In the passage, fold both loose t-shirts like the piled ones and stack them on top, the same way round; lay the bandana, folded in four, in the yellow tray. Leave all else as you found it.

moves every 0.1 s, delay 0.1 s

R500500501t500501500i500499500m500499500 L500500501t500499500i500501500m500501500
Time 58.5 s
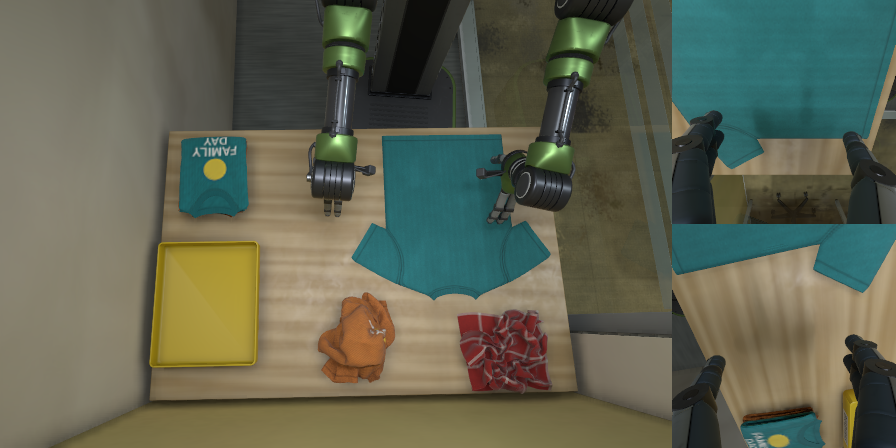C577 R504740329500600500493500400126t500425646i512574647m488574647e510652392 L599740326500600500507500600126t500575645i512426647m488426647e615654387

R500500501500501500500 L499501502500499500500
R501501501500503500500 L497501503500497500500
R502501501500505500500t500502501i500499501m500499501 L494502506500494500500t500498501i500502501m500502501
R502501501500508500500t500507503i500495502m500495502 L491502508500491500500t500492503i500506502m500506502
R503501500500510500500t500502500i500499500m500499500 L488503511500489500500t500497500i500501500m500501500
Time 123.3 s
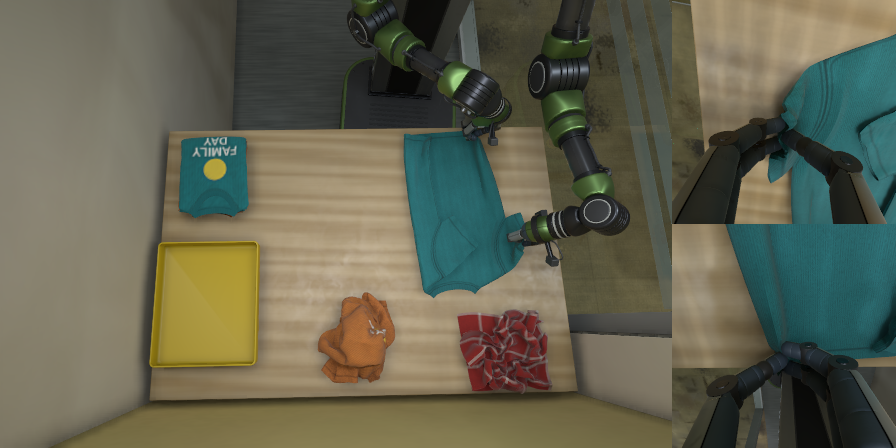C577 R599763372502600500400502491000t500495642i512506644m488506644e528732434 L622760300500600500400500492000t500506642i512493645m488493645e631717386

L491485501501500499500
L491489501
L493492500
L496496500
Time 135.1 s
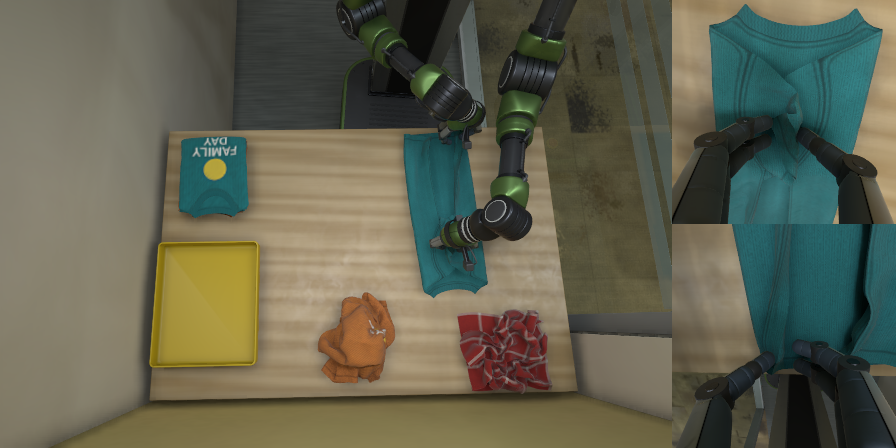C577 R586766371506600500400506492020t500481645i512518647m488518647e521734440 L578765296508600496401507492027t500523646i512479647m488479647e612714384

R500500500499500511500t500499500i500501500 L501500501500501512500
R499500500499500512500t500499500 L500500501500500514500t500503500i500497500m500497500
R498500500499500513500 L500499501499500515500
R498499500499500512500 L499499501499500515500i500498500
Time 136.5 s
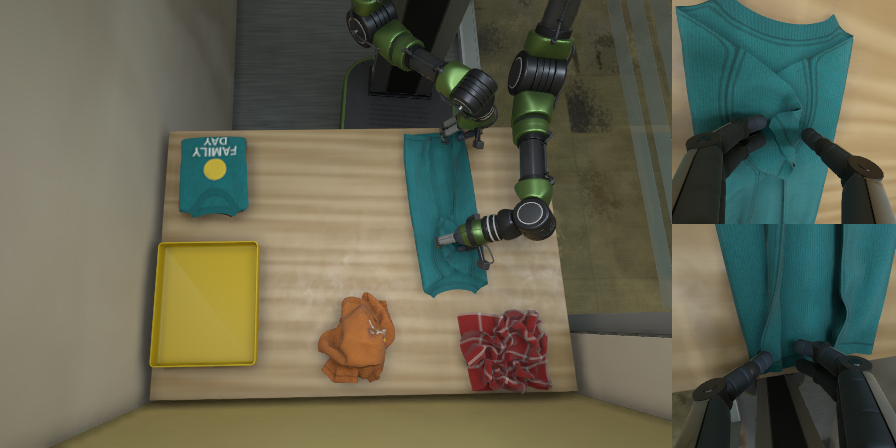C577 R584765370479598499402479492023t500479646i512520647m488520647e527732434 L578764296476597494403476493038t500528646i512473647m488473647e619717386

R494500500 L489500500
R493500500 L486500500
R492501500 L485500500
R492501499 L483500500
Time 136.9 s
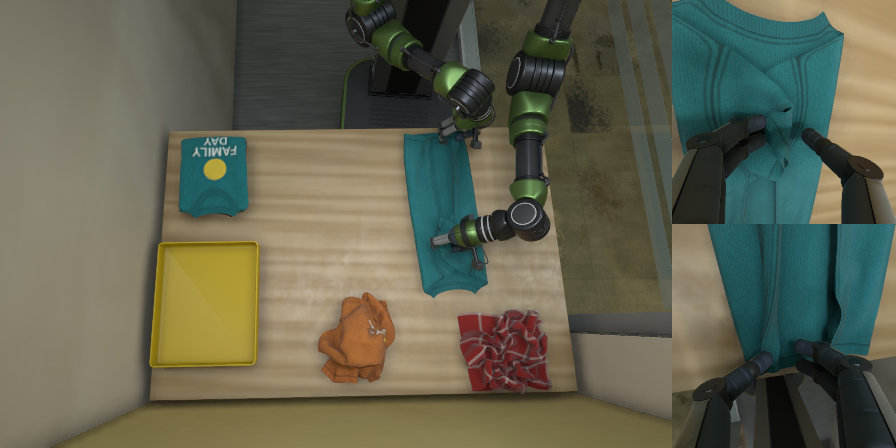C577 R583765370479598499402479492023t500479645i512520647m488520647e526733435 L574764296476597494403476493038t500528646i512473647m488473647e617716386

R492501499 L483501500
R492500499500499500500 L483501500
R492500500 L483501500
R492500500 L483500499
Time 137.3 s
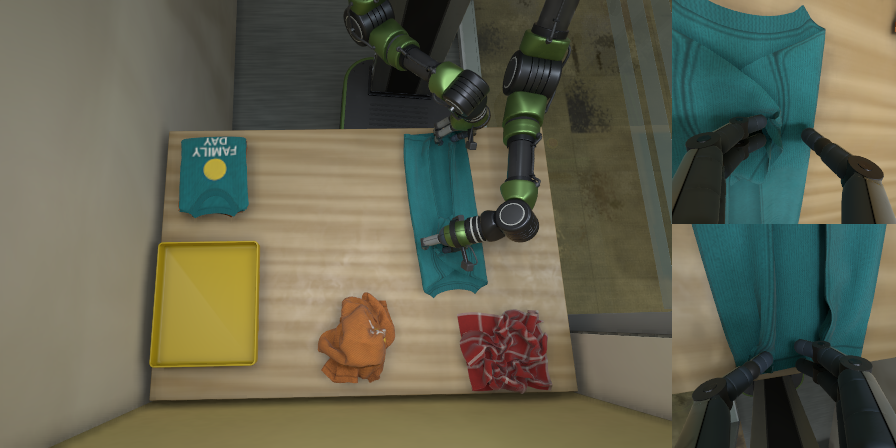C577 R580765369480598499402480492023t500479645i512520647m488520647e525733436 L567764296477597495403476493038t500528646i512473647m488473647e614715385

R492501499 L483500499
R492501499 L483500499
R492501499 L483500500
R492500500 L483500500
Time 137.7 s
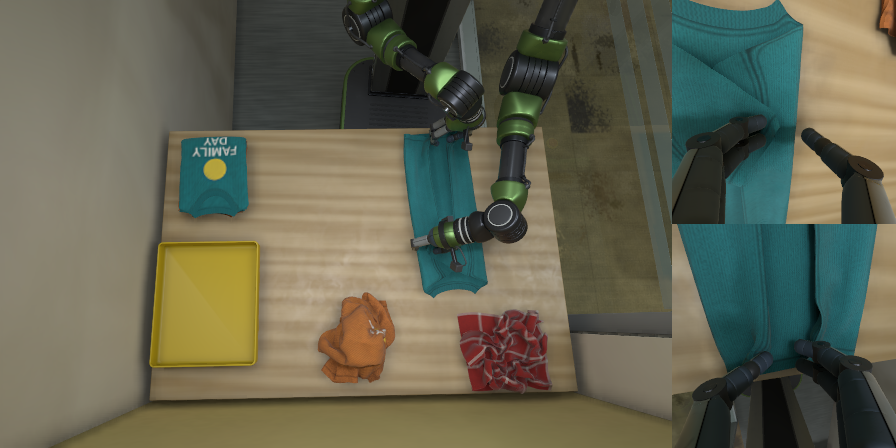C577 R577765369480598498402480492023t500479645i512520647m488520647e524733436 L561764295477597495403476493038t500528646i512473647m488473647e611713383

R492500500 L483500500
R492501500 L484500500
R493501500 L487501500
R495501500 L490501500
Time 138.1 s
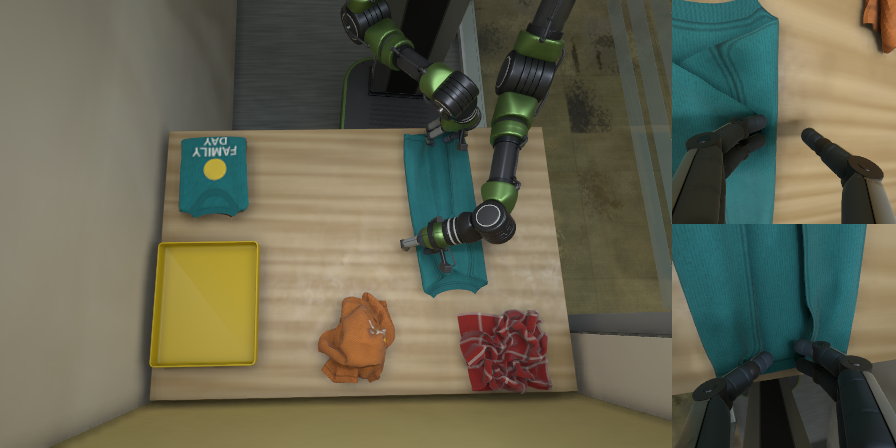C577 R574765369480598498402480492023t500479645i512520647m488520647e523733437 L556764295477597495403476493038t500528646i512473647m488473647e609712382

R497500500 L492500500
hold
hold
hold
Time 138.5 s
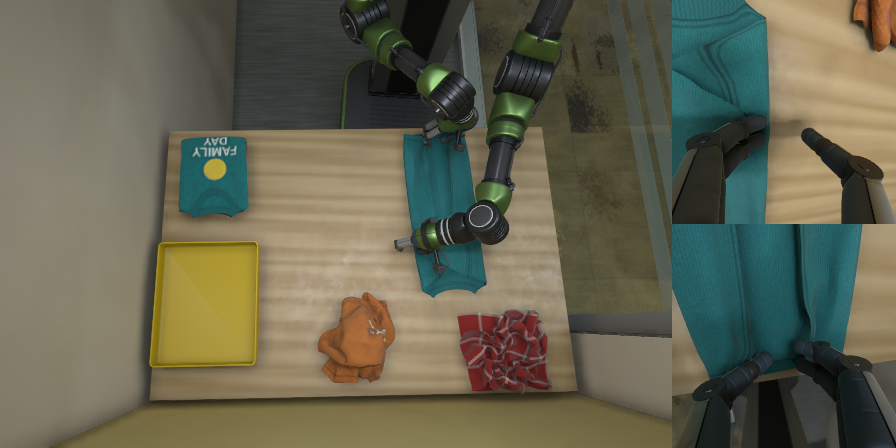C577 R573765368480598498402479492023t500479645i512520647m488520647e523733437 L553764294477597495403476493038t500528646i512473647m488473647e608711381

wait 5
R501499501t500499500i500502500m500501500 L500498501
R501498501t500496500i500504500m500504500 L500496501
R500495500500500499500 L500493501500500499500
R500493500t500497500i500503500m500504500 L500490502
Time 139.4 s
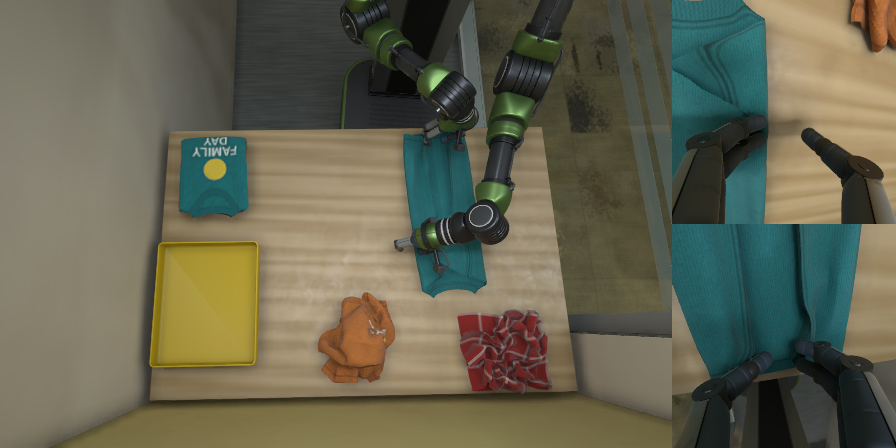C577 R573764368480598498402479492026t500478646i512521647m488521647e523733437 L553764294476597494403476493038t500528646i512473647m488473647e608711381

R500492499500500498500t500496500i500504500m500504500 L499488502499500498500
R500492499i500504500m500504500 L499487503
R499494499501500498500t500495500i500505500m500505500 L500488503498501498500
R500495498501500498500 L501489504
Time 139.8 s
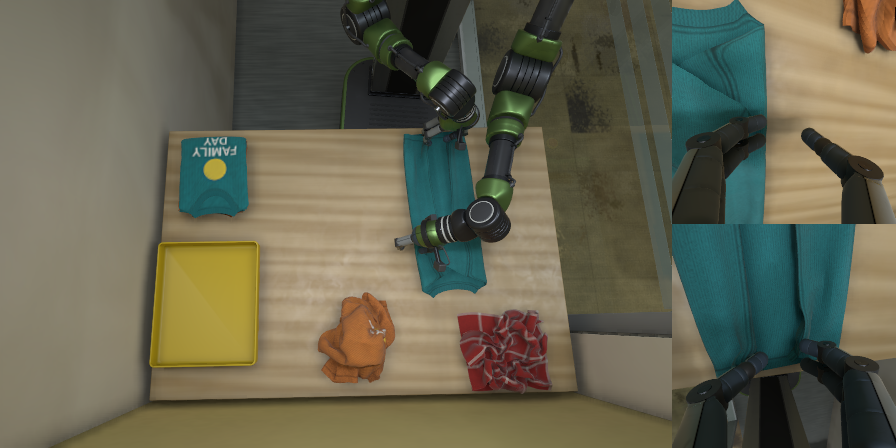C577 R573761368482598499402482492036t500473646i512526647m488526647e523733436 L552759295478597494403478493038t500528646i512473647m488473647e607712382

R500497498500500498500t500494500i500506500m500505500 L504490505498501498500
R500498497500500498500t500497500i500504500 L507491506498501498500
R500499496500500497500t500494500i500506500m500506500 L512492507497502498500
R500499495500500497500t500497500i500503500m500504500 L516492508
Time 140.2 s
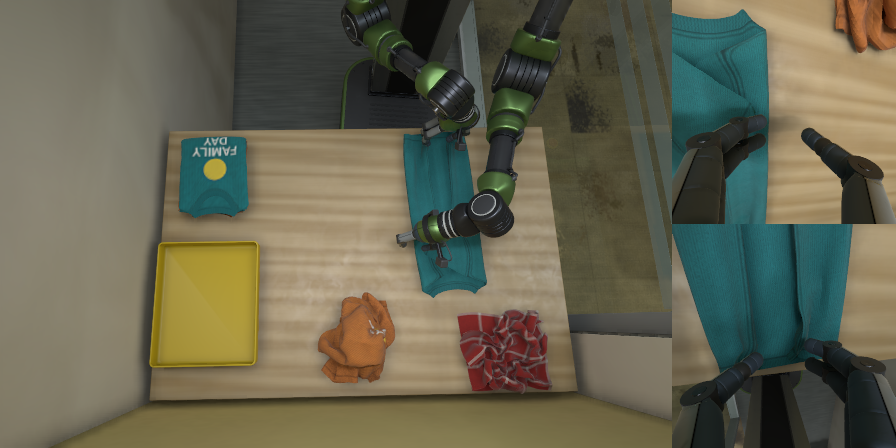C577 R573760367484599499402484491046t500468646i512531647m488531647e523733435 L554756296480598492402480495038t500528646i512473647m488473647e608713384

R500499494500500497500t500493500i500506500m500507500 L520492509497502498500
R500499494500500497500t500497500i500504500m500504500 L523493510497502498500
R500499493t500493500i500507500m500507500 L525493511496503498500
R500499493500500497500t500497500i500504500m500503500 L527494512496503498500
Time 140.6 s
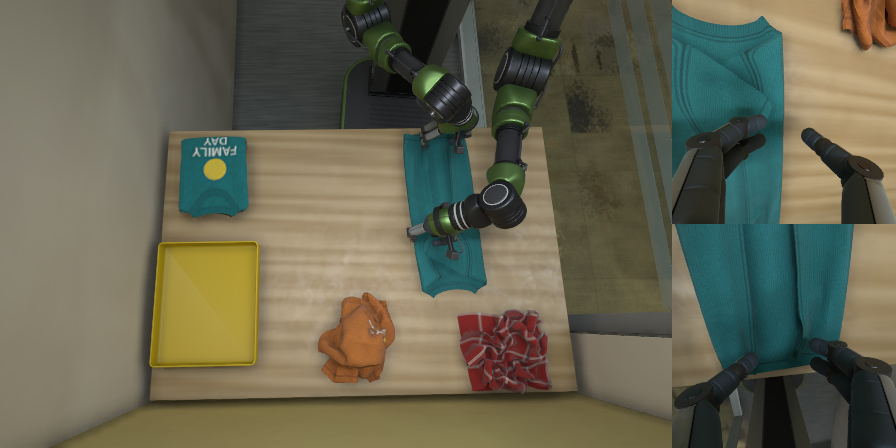C577 R573759365488599499401488491057t500462646i512536647m488537647e524733434 L560753299482598488402482498038t500528646i512473647m488473647e611716388

R500499493t500493500i500507500m500507500 L529494513496503498500
R500500493500500497500t500496500i500504500m500504500 L531495514497503498500
R501500493500500497500t500493500i500507500m500507500 L532496515497503498500
R501500493t500496500i500504500m500504500 L533496515496503498500
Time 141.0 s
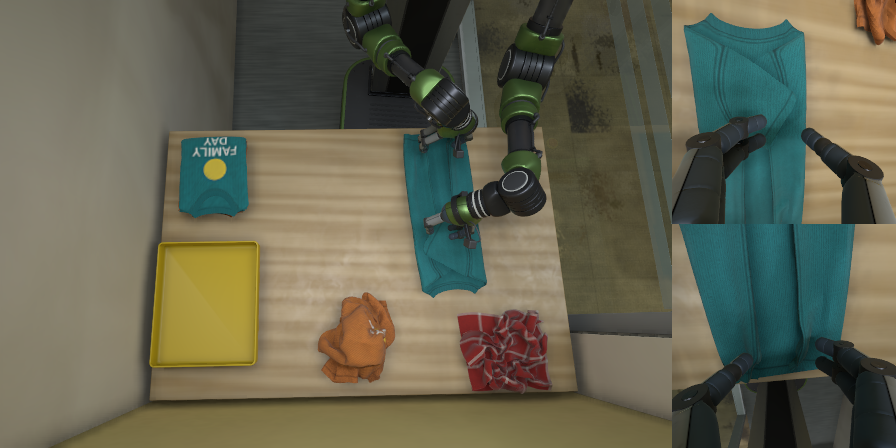C577 R573759362491600500401491491069t500456646i512543647m488543647e524732432 L571750303484597484401484502038t500528646i512473647m488473647e615721393

R500500493499500498500t500494500i500507500m500506500 L533497516496503497500
R500500493499500498500i500504500 L532498517496504497500
R500501493500500497500t500494500i500506500m500506500 L533498519496504497500
R500501493 L533498521496505497500
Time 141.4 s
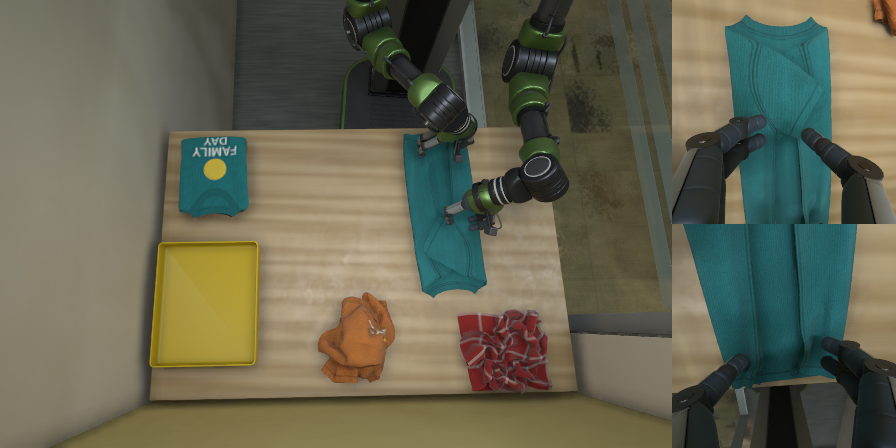C577 R573759359494600499401494491083t500449646i512549647m488549647e524732430 L584749309486597479401488508038t500528646i512473647m488473647e621726401

R500502494500500498500t500494500i500506500m500506500 L535499525496506497500
R500503494 L538499528496506497500
R501504495500500498500t500495500i500506500m500506500 L540499531495507496500
R501504494t500495500m500505500 L542499533495507496500
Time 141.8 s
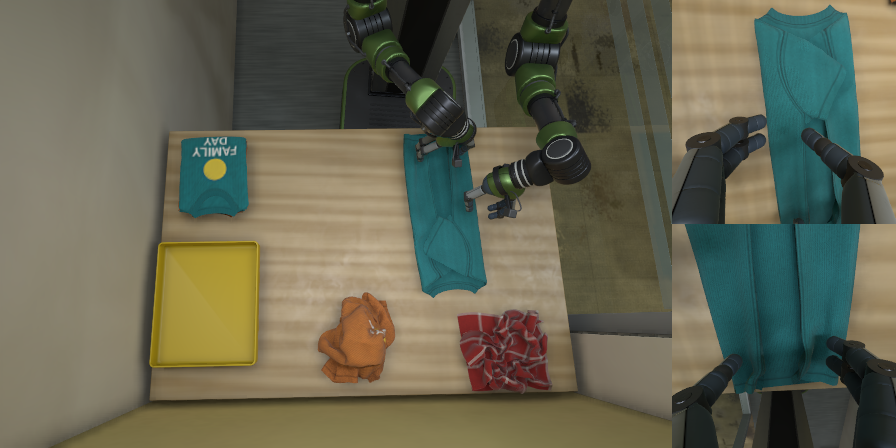C577 R573759356496600500400496491094t500444646i512555647m488555647e524732429 L595748317488596475401491515038t500528646i512473647m488473647e624728408

R500504494500500498500t500495500i500505500m500505500 L544499536495508495500
R500505494t500495500i500505500m500505500 L545500538495508495500
R500505495 L542501536495507496500
R500504496499500499500 L530501527496505497500
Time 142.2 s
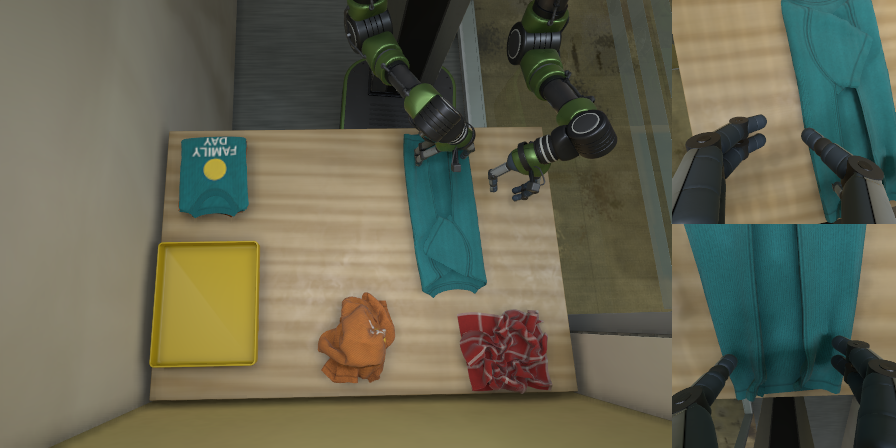C577 R574761354498600500400498491105t500438646i512561647m488561647e525732428 L611747329490595470403498524038t500528646i512473647m488473647e627732420

R500503497i500501499 L515501514
hold
L500501501
hold
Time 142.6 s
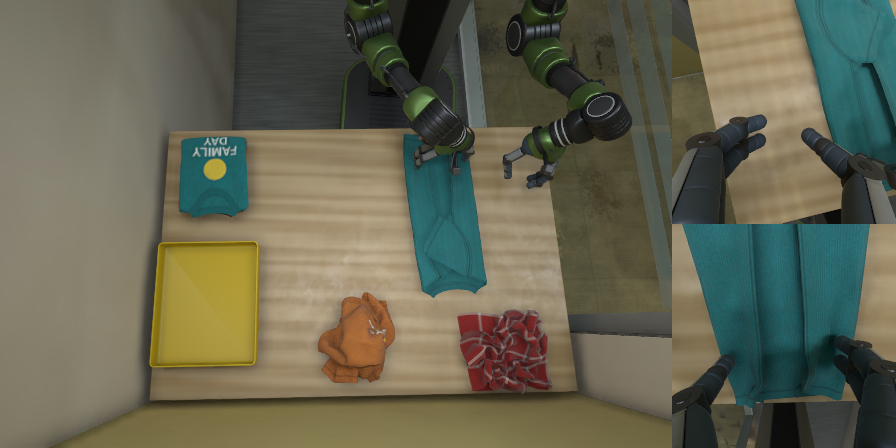C577 R574762352499600499400499491109t500436646i512563647m488563647e525731427 L619748336491594467404501529038t500528646i512473647m488473647e628733426

hold
R500502501
R500504501
R500507501
R500508501500500499500
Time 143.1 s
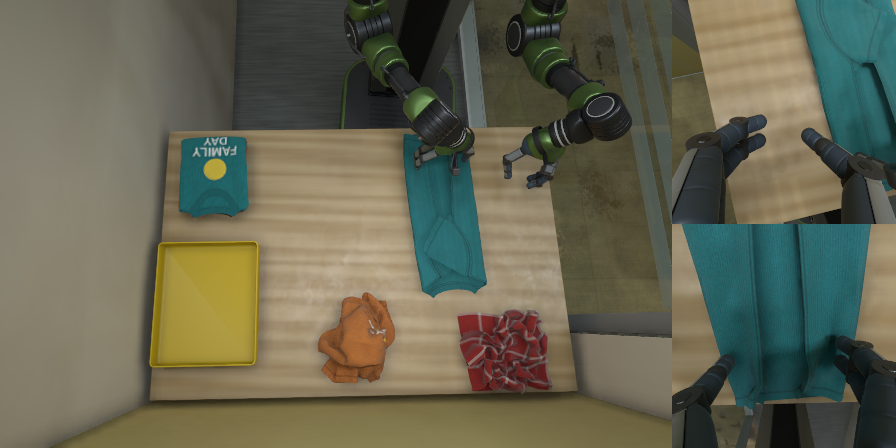C577 R574762352499600499400499491109t500436646i512563646m488563647e525731427 L619748336491594467404501528038t500528646i512473647m488473647e628733426

R500510501
R500510500
R500508500
R500506500501501500500
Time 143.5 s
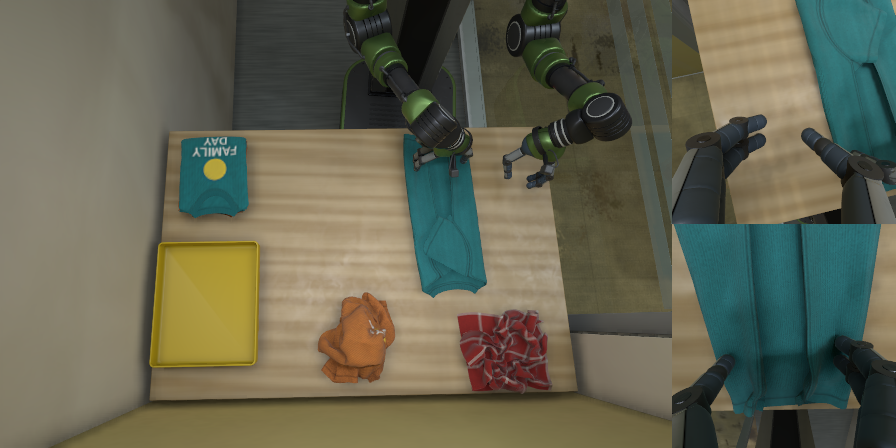C577 R574766352500600499400500491109t500436646i512563646m488563647e524732428 L619748336491594467404501528038t500528646i512473647m488473647e628733426

hold
R500502501
hold
hold
hold
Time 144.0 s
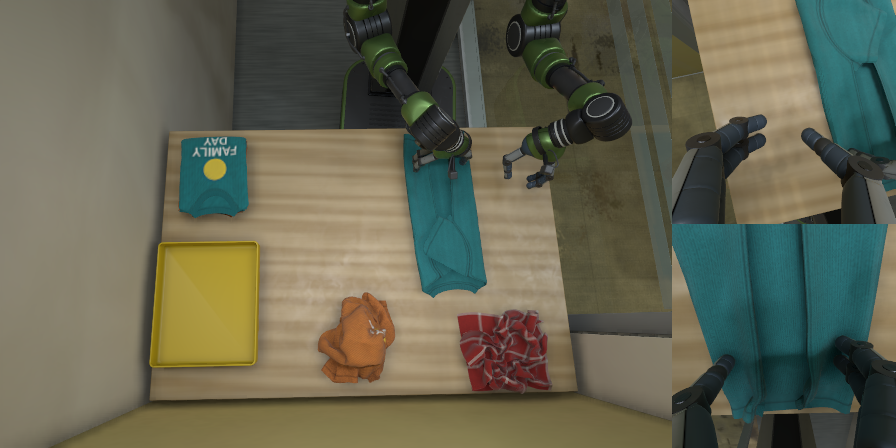C577 R574767352500600500400500492109t500436646i512563646m488563647e524732428 L619748336491594467404501528038t500528646i512473647m488473647e628733426

R500501501
R500502501
hold
R500502501
R499502501
R499502501
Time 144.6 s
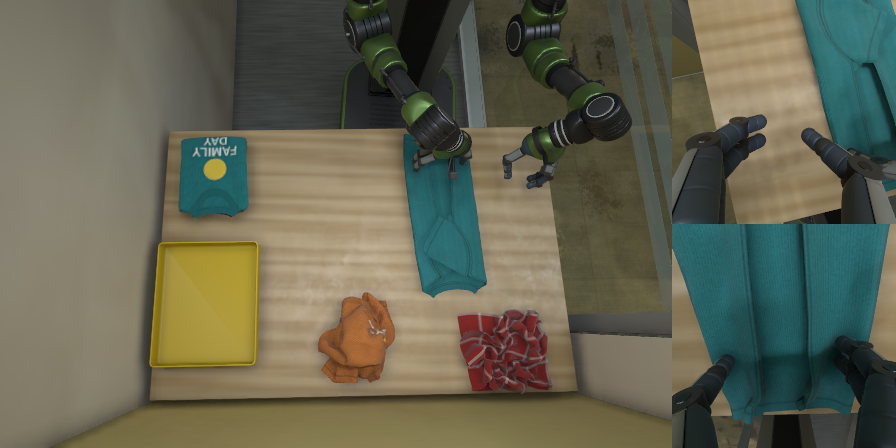C577 R574767352500600500400500492109t500436646i512563646m488563647e524732428 L619748336491594467404501528038t500528646i512473647m488473647e628733426

R500502501
R500502500
R500503501
hold
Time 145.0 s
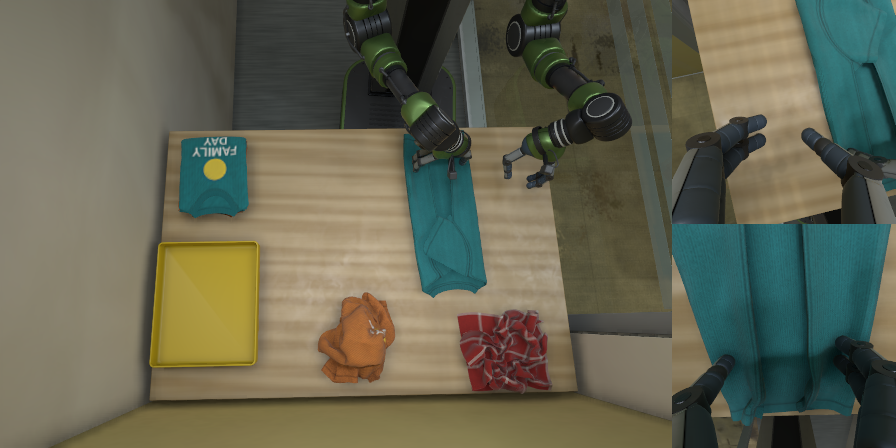C577 R574768352500600500400500492109t500436646i512563646m488563647e524732428 L619748336491594467404501528038t500528646i512473647m488473647e628733426

hold
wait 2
R500501502m500501499
R499501504
R499502506t500499499
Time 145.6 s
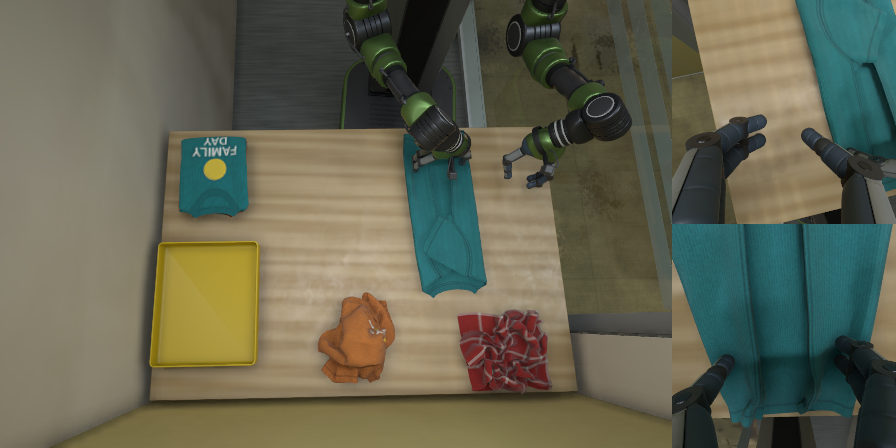C577 R574768353500600500400500492110t500436646i512563646m488563647e524732429 L619748336491594467404501528038t500528646i512473647m488473647e628733426

R499502508500501500500
R499502510
R499501512499502500500
R499501513m500499500
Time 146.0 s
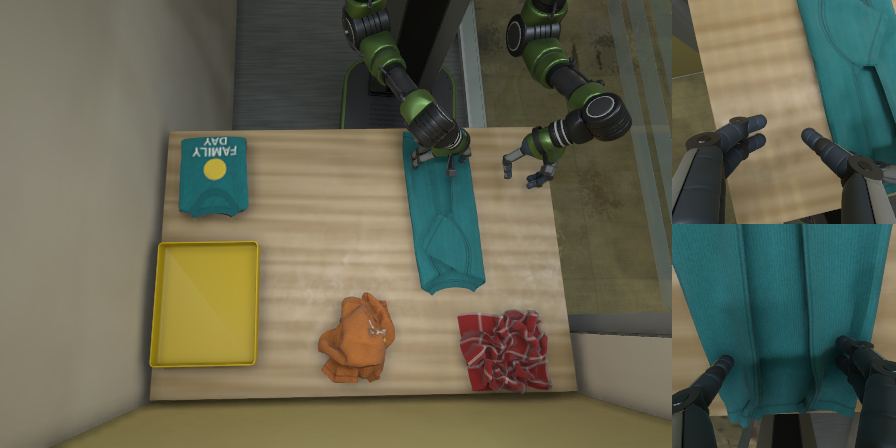C577 R574768355500600500400500493111t500435645i512563646m488564646e523732431 L619748336491594467404501528038t500528646i512473647m488473647e628733426

R498502513500502500500i500500501
R498502513t500501501
R498502512500502500500
R499502512m500500501
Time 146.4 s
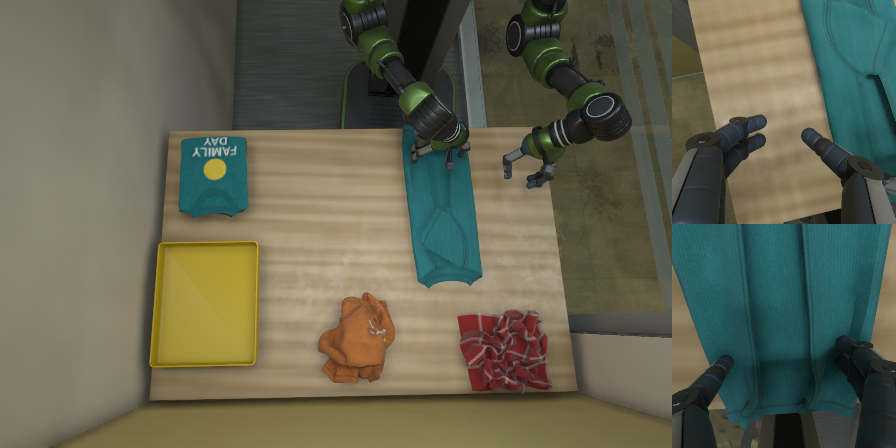C577 R573768359500600500400500495111t500435645i512564647m488563646e522733435 L619748336491594467404501528038t500528646i512473647m488473647e628733426

R499502510
R499502509500501500500t500501500i500499500m500499501
R499502507
hold
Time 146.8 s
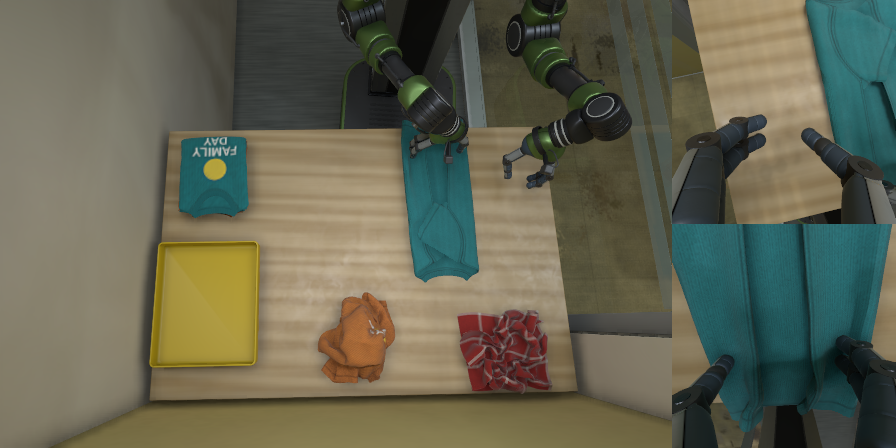C577 R573768362500600499400500496111t500436646i512564647m488564647e520734438 L619748336491594467404501528038t500528646i512473647m488473647e628733426

hold
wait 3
R500499501m500498500 L500498501
R500494501e500492500 L500493501e500492499
R500487500e500484500 L500486501e500484499
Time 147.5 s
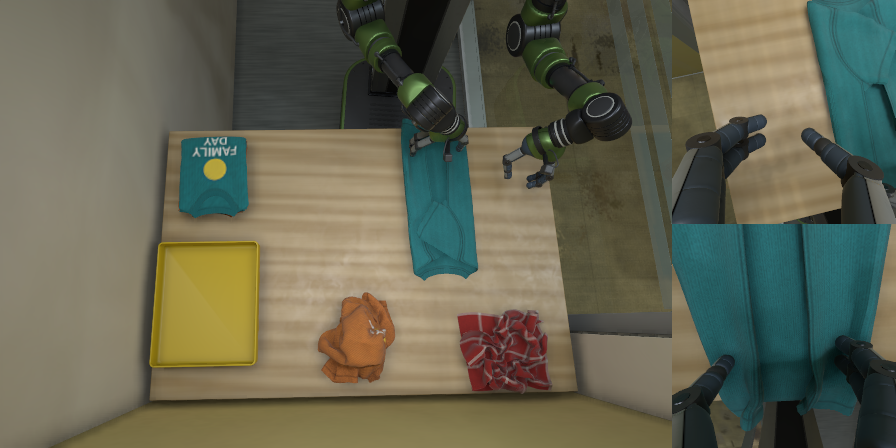C577 R573768363499600500400499497110t500436645i512563647m488563647e520733439 L619747336491594467404501528038t500528646i512473647m488473647e628733426

R500479500m500501500e500477500 L500479501e500477499
R500474500m500501500e500475500 L500474501e500475498
R500470501e500475499 L500470501e500474496
R500472501e500475499 L500472500e500475497
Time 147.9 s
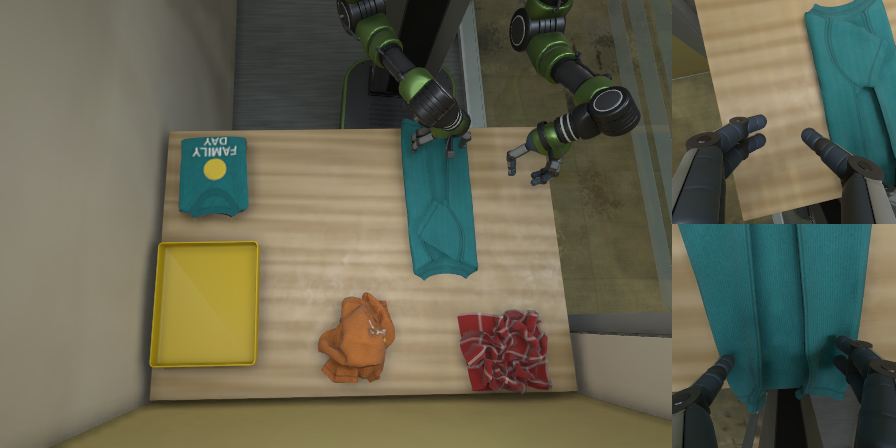C577 R573760363500600500400500497109t500436645i512563647m488563647e520725439 L619739336491594467404501529038t500528646i512473647m488473647e628724425

R500474501e500475500 L500474501e500475498
R500476500e500475500 L500476501e500475499
R500475500e500475500 L499475501e500475499
R500477500e500475500 L499477501e500475499
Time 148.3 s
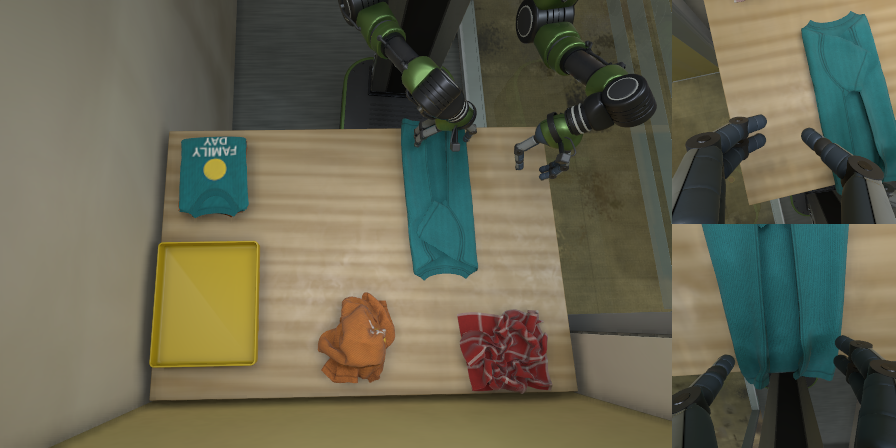C577 R573750363500600500400500497109t500436645i512563647m488563647e520716439 L619729336491594467404501528038t500528646i512473647m488473647e628715425

R500476501e500475500 L500477501e500475499
R500476501e500475500 L500476501e500475499
R500475501e500475500 L500475501e500475499
R500476501e500475500 L500475501e500475499
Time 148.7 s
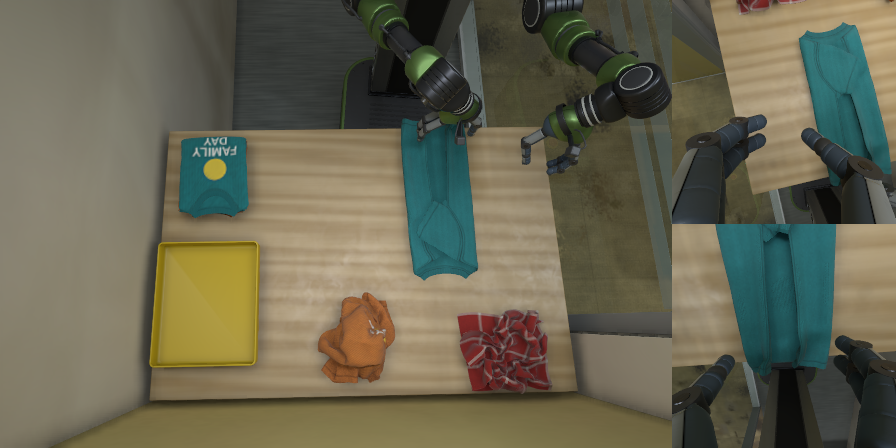C577 R573742363500600500400500497109t500436645i512563647m488563647e520709439 L619721336491594467404501528038t500528646i512473647m488473647e628708425

R500476501e500475500 L500476501e500475499
R500477501e500475501 L500477501e500475500
R500476501e500475500 L500476501e500475499
R499477501e500475500 L500477501e500475499
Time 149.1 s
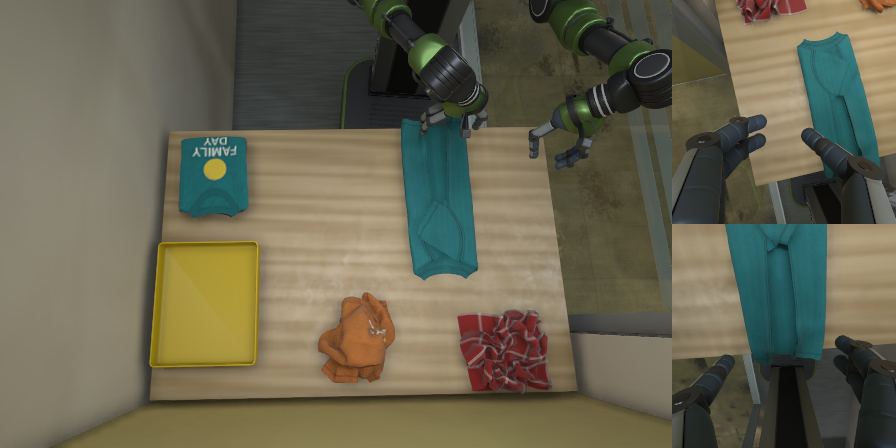C577 R573732363500600500400500497109t500436645i512563647m488563647e520698439 L619711336491594467404501528038t500528646i512473647m488473647e628697425

R499477501e500475500 L499477501e500475499
R500478501e500475501 L499478501e500475500
R500481501e499475501 L499481501e500475502
R500487501e499481501 L500487501e500481502
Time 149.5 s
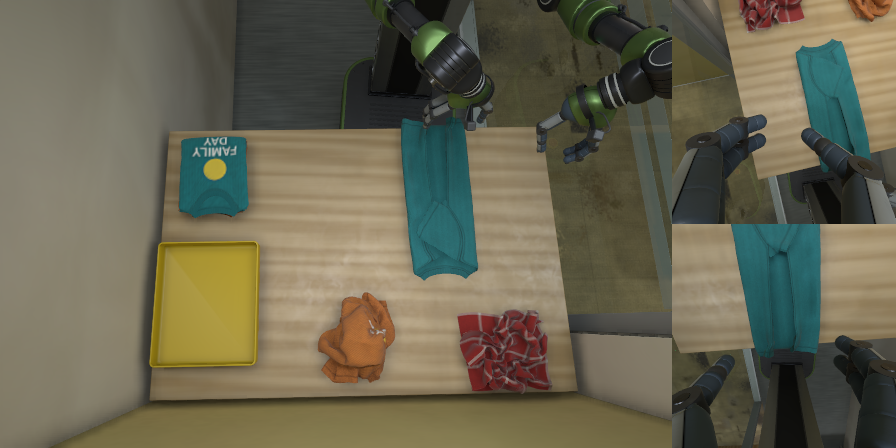C577 R573724363500600500400500497109t500436645i512563647m488563647e520689439 L619703336491594467404501528038t500528646i512473647m488473647e628688425

hold
hold
hold
R497501502499498499500 L499503503500501500500
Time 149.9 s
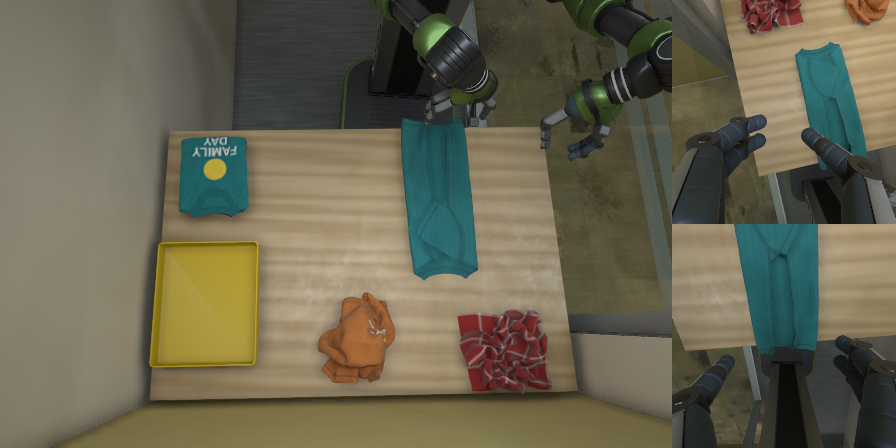C577 R573721363500600500400500497109t500436645i512563647m488563647e520686439 L619700336491594467404501528038t500528646i512473647m488473647e628686426

R495503503498496498500i500501500 L499507507500503499500t500501500m500499500
R491507506496493497500t500504501i500497501m500497501 L497513512499505499500
R487510508494490497500t500503500i500497500m500497500 L496517515498506499500t500501500i500499500
R484512510492487497500t500504501 L495522519497508499500
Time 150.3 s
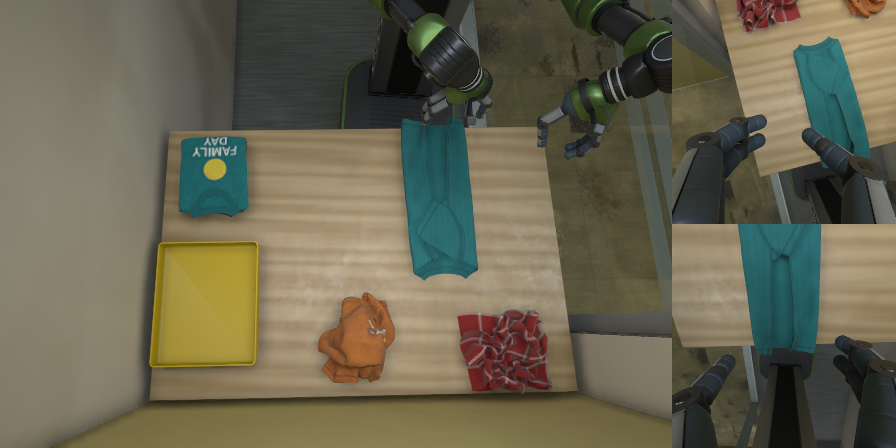C577 R571723364502600497400502491107t500438646i512562647m488562647e519687441 L618703338491594467405502532039t500529646i512473647m488472647e628686428

R482513511491485497500t500511501i500492501m500492501 L495525521497509498500t500501500m500499500
R482514511491484497500t500501500i500501500m500501500 L495527522497510498500i500499500
R483514511491484497500t500506500i500495500m500495500 L495527522497511498500t500501500i500499500m500499500
R484515511490484498500t500499499i500500499m500499499 L494526522496511498500
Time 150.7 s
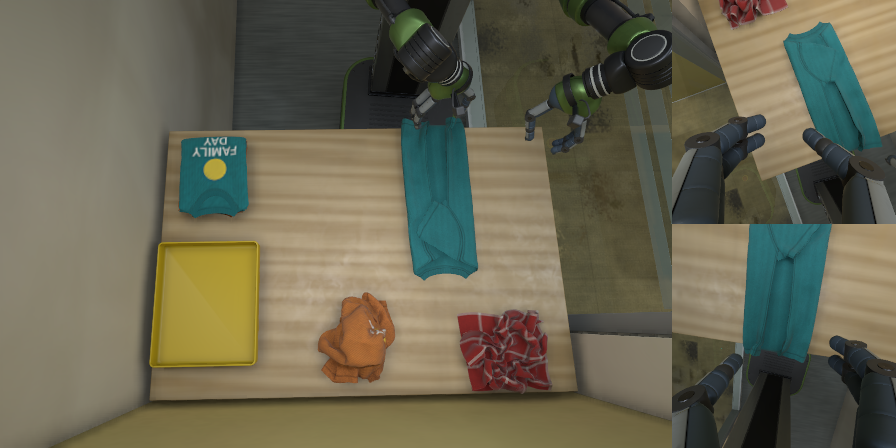C577 R565727368508599487404504472097t500444647i512558648m488558648e515687449 L616712345489593465410505543040t500529646i512472647m488472647e626687437

R484515511490484499500t500502499i500498499m500497499 L494526522496511498500t500501500i500499500m500499500
R485515511490484500500t500498499i500501499m500501499 L494525521496511497500
R487514510490484500500t500506500i500495500m500496500 L494524521496511497500t500501500i500499500m500499500
R489514510490485500500t500502500i500497500 L494523520495511497500
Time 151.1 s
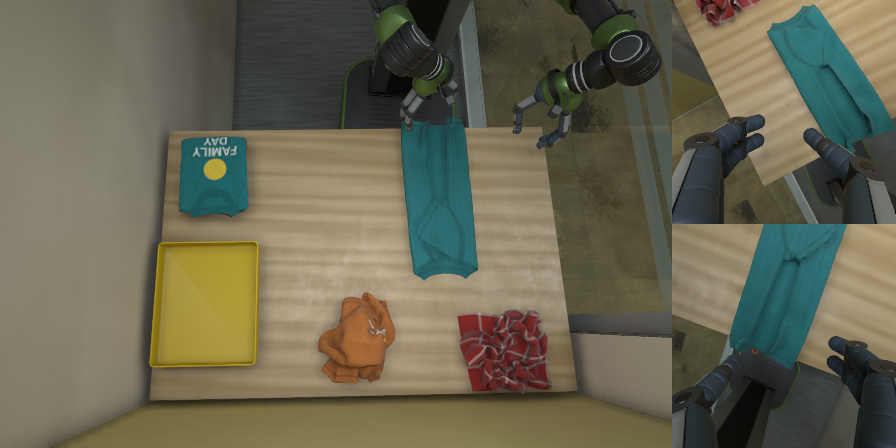C577 R559732371513596477412501453093t500445646i512556647m488555646e513686457 L614721353486591462417510554042t500530646i512471647m488471647e625687447

R490514510490485501500t500505500i500496500m500496500 L493522520495511497500
R492514510489485502500t500512500i500490501m500490501 L493521520495512497500
R494513511489484503500t500501500i500499500m500499500 L493520520495512496500t500501500i500499500m500499500
R495512510489484504500t500505500i500495500m500495500 L493519520494513496500
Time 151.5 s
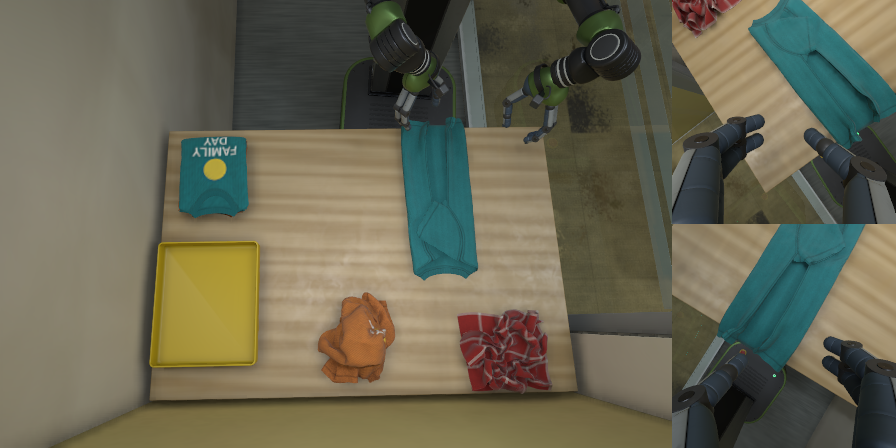C577 R556737374518593467422493438077t500454646i512549647m488548647e512685464 L611729360484589458426517565043t500531646i512471647m488470647e624686456

R496512510490483505500t500497500i500499500m500499500 L493518519494514495500
R496512509490482505500t500499500i500498500m500499500 L493517519493515495500
R496512509490482506500t500499500i500498500m500499500 L493516519493515494500i500499500
R496511509490482507500t500504500m500498500 L492515519492516493500
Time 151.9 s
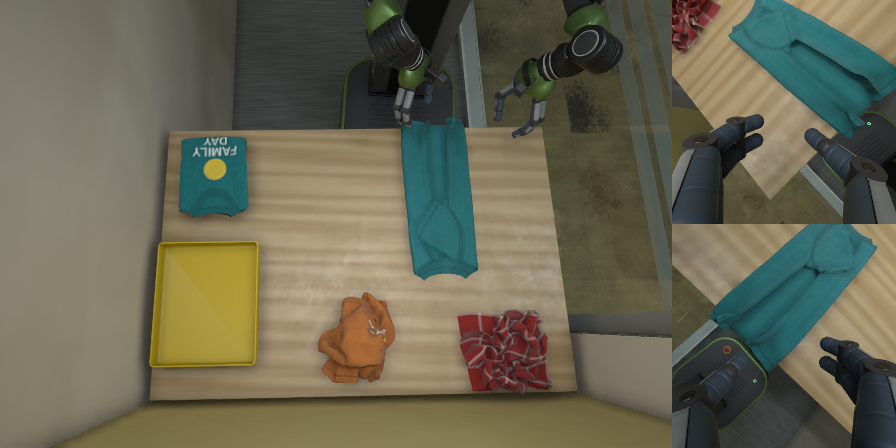C577 R554741378521588458440478423077t500453646i512547647m488547647e510684470 L608736367481587454442528576044t500531646i512470647m488470647e624684466

R497510510490482507500t500502500i500497500 L492514518492516493500
R497510510490482508500t500503500i500497500m500497500 L492514518492517492500
R497510509489482508500t500508499i500493499m500493499 L492514518491516492500t500501500m500499500
R497511509489483508500t500502500i500499500m500499500 L491513518491516492500
